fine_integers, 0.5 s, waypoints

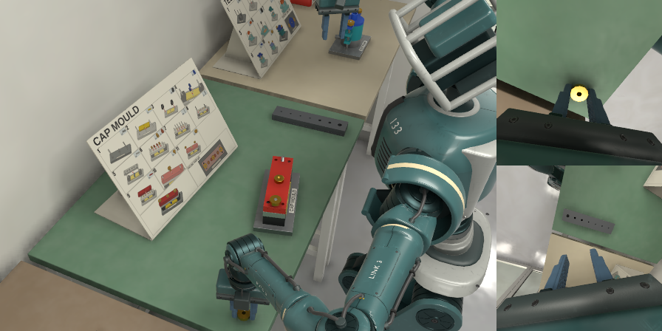R 380 -380 303, 0 0 -100, 85 53 0, 39. L 320 380 21, 1 1 -100, -96 -28 -1, 29. Base. Camera 61 967 1046, 29 -68 -68, -92 -40 1
38022,-37956,30280,-15266,-27427,-4,3907,31976,37993,2064,-25014,18836,17,2862,0,0,0

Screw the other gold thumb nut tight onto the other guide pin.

38030,-37987,30265,-15266,-27425,-10,3907,33845,28565,6367,-28904,11900,56,0,-15,-13,-1
